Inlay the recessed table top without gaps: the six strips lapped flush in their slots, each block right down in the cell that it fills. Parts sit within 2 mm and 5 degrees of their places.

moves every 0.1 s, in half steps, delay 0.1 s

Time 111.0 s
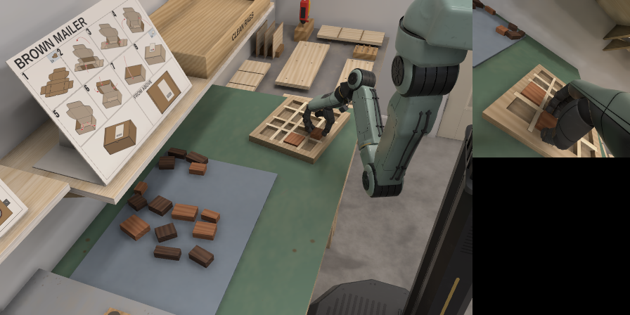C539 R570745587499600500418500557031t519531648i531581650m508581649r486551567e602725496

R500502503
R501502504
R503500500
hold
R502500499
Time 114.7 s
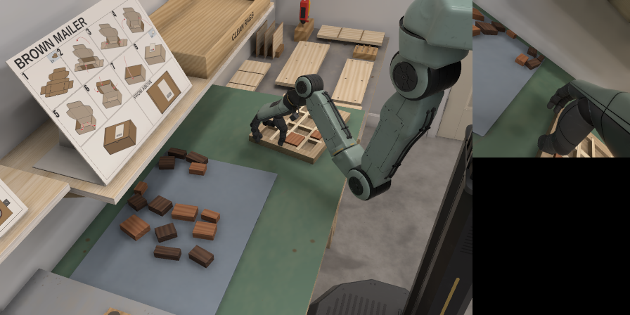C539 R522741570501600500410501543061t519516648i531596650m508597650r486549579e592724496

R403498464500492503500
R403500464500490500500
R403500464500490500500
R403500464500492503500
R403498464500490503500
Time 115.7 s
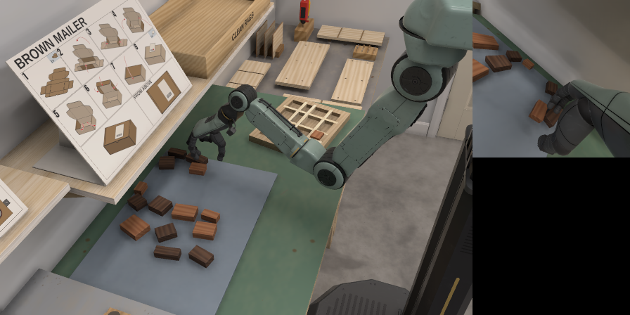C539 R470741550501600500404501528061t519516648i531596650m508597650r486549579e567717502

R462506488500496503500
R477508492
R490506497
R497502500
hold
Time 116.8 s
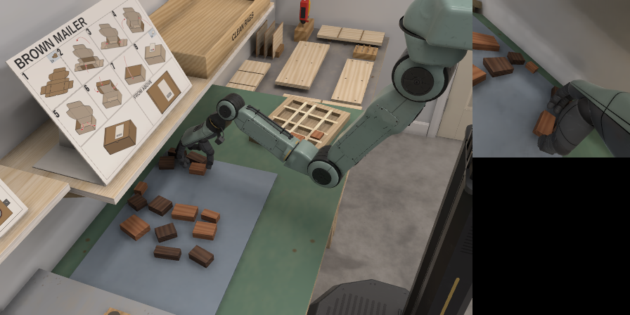C539 R462748548500600500403500526061t519516648i531596650m508597650r486549579e563715501

hold
hold
Rt501503500i500498500m500498500
Rt501507500i500495500m500495500
Rt500506500i500494500m500495500
Rt500504500i500494500m500495500
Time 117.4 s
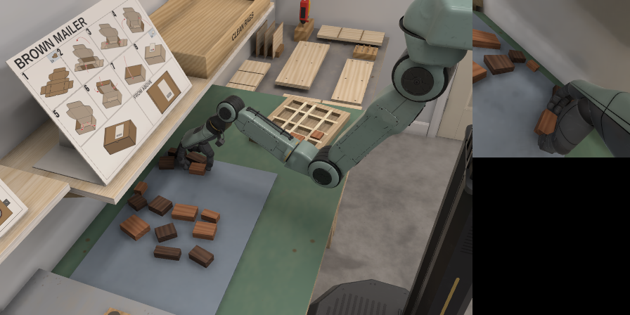C539 R462749548500600500403500525055t520519648i531594650m508594650r486549579e563715501

Rt500503500i500494500m500495500
Rt500499500i500499500m500495500
Rt501509499i499495499m500496499r500500499
Rt502521496i499490498m500493497r500500496
Rt502530493i499486497m500489496
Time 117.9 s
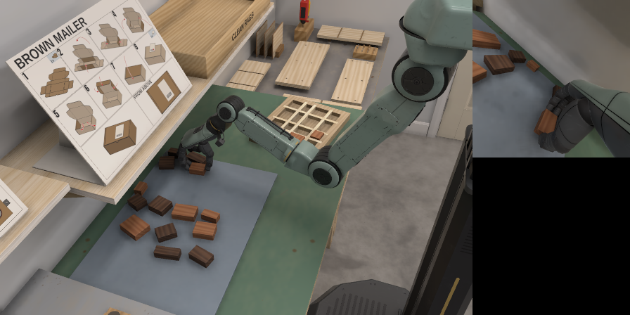C539 R462749548500600500403500525049t519521649i531589650m508589650r486549579e563715501

Rr500500496
Rt502529493i498484496m499486496r500500497
Rr500500497
Ri498485497r500501497
R500498500
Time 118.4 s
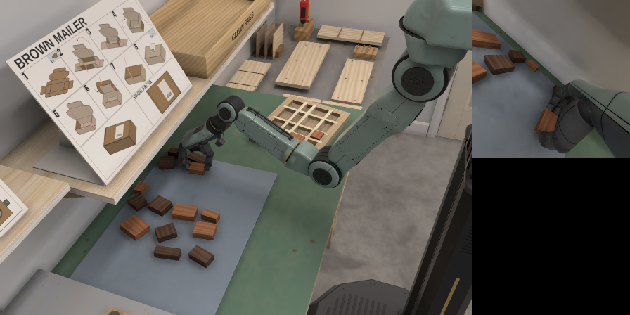C539 R462750548500600500403500525046t519523648i531588650m508588650r486549573e563715501

R500486500r500501497
R502474499500502500500
R508464504500504500500r500501497
R517460510500506500500
R538470522500516500500
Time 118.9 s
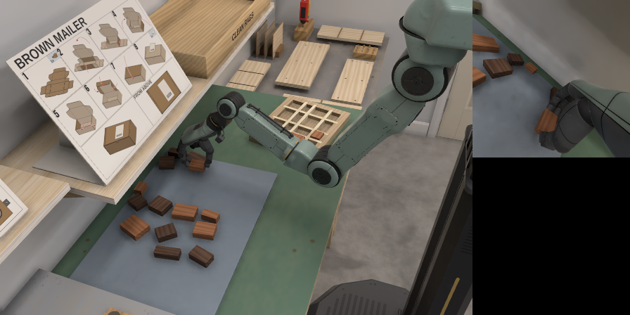C539 R463745548500600500403500526046t519523648i531588650m508588650r486550569e562715502

R558488532500526500500
R573498539499532498500
R582498545499534498500
R584500545500536500500
R584502545502536499500
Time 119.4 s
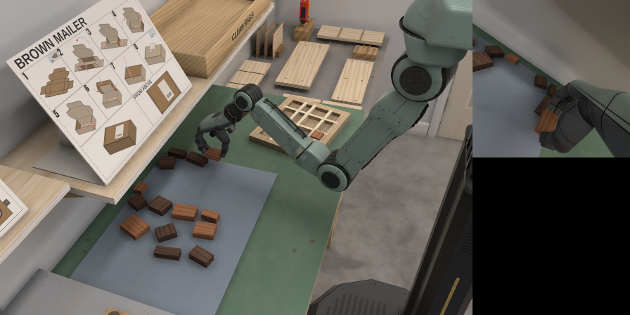C539 R479740557500600500413500549046t519523648i531588650m508588650r486551568e571719500

R584502545500536497500
R584500548499536498500
R584502548499536498500
R586502547500536497500
R584500545502538499500
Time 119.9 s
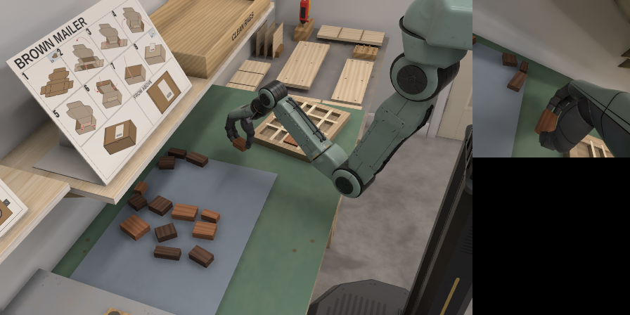C539 R503741570499600499434500575046t519523648i531588650m508588650r486551568e581722497

R584500545502538499500
R586500547500536497500
R586502547500536497500
R584502548500536497500
R583500546500536497500
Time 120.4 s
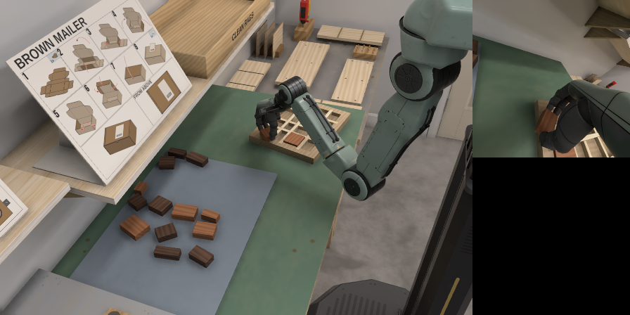C539 R526740582499600500464500593046t519523648i531588650m508588650r486551568e588724496

R586500547502538499500
R586500547502538499500
R584500548499536498500
R584500548499536498500
R584500548500538497500
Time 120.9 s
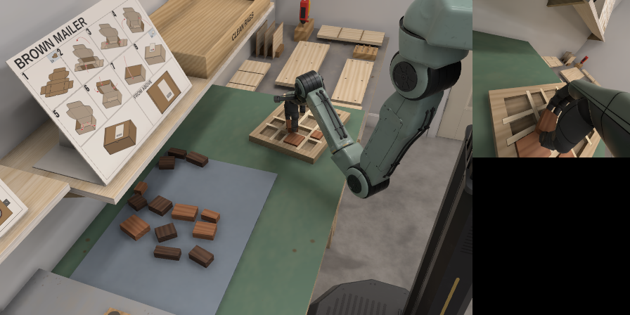C539 R550740595499600500498500600046t519523648i531588650m508588650r486551568e591724498

R584500545502538499500
R586500547502536499500
R584500548500536497500
R579500544500534497500
R574500541502532499500
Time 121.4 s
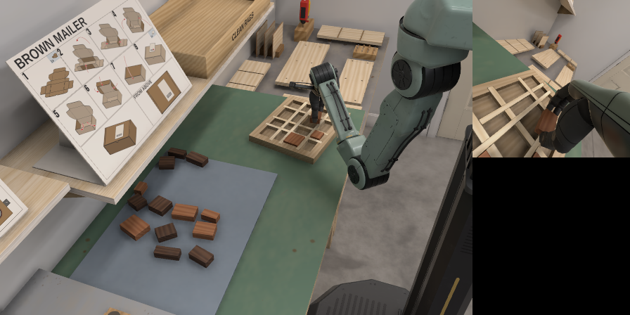C539 R573741608499600500533501594046t519523648i531588650m508588650r486551568e593722505

R562502534502528499500
R550502528500522497500
R536506519500514497500
R521510512502508499500
R509506506502504499500
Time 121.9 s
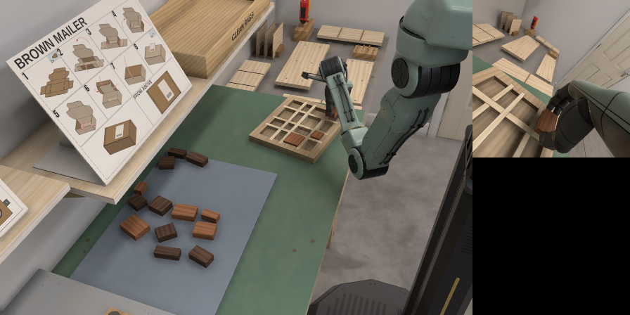C539 R589741616499600500554500584046t519523648i531588650m508588650r486551568e594720512

hold
hold
hold
R500510500500502500500
R500518500
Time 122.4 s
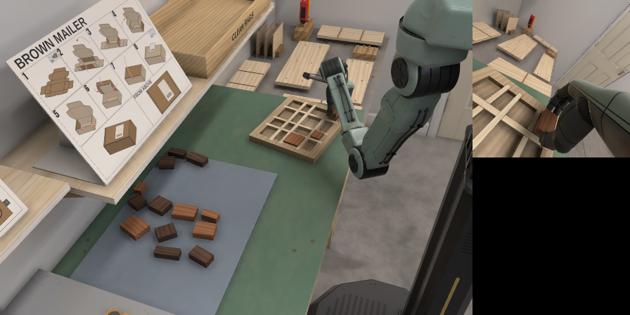C539 R590742617500600501556500583046t519523648i531588650m508588650r486551568e594720512

R499514498
R499506498
R499504498
R498502501
R500502503
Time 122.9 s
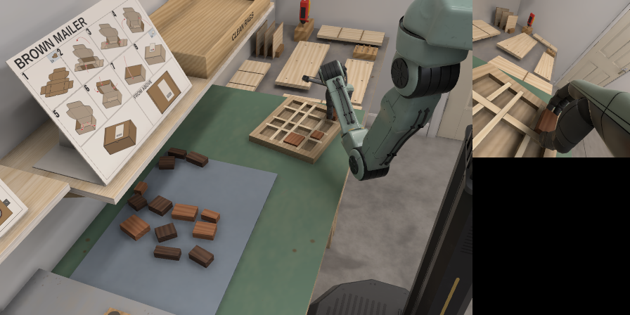C539 R590745617500600501556500583046t519523648i531588650m508588650r486551568e595720511

R501502504
R501500502
R504498499
R502500499
hold
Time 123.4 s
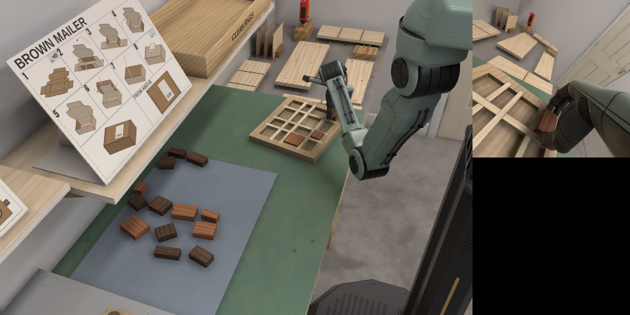C539 R590746617500600500556500583046t519523648i531588650m508588650r486551568e595720511

R499504498
R500506500
hold
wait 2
Rt501515498i500492499m500494499
Rt500501500i500499500m500499500
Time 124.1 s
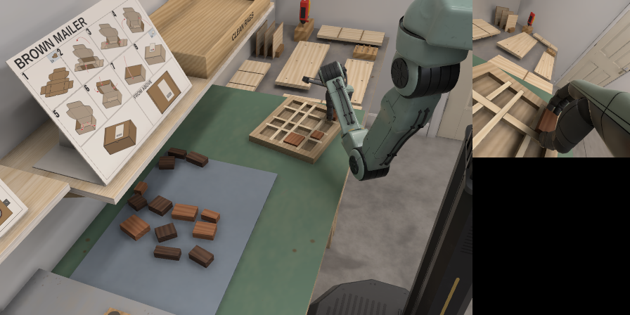C539 R590747617500600500556500583046t519523648i531588650m508588650r486551568e595720511

Rt500499500i500501500m500501500
hold
Rt500500499i500501500m500501500
Ri500501500m500501500
Rt500496500i500505500m500505500r500500501
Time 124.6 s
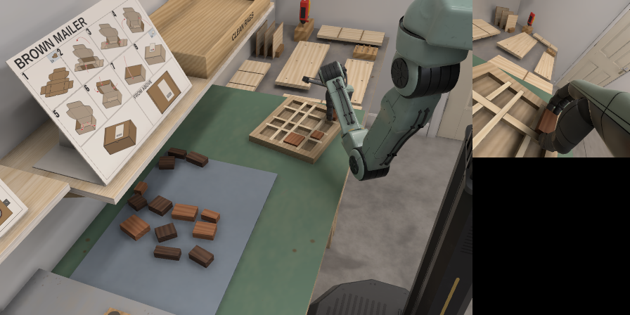C539 R590747617500600501556500583050t519520648i531590650m508590650r486551568e595720511

Rr500498506
Rm500503500r500499506
Rt501500501r500499507
R499494498t501505501i500495500m500496500r500499507
R496482498t500506500m500495500
